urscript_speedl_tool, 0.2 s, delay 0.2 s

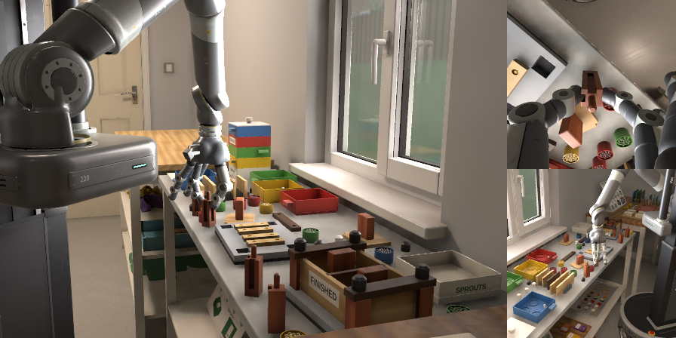R -121 336 1347, -4 100 2, -82 -4 57, 20, tips 0 -22 175, 30 104 172, 0 21 177, -30 104 173. Base. Camera 1176, 0 18 98, 100 0 0

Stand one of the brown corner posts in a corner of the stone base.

speedl(in_tool([0.033, -0.090, -0.100, 0.01, 0.03, -1.10]), a=5)
rq_move(247)
set_thumb([0.000, 0.000, 0.000])
set_index([0.000, 0.000, 0.000])
set_middle([0.000, 0.000, 0.000])
set_ring([0.000, 0.000, 0.000])
set_base([0.000, 0.000, 0.00])
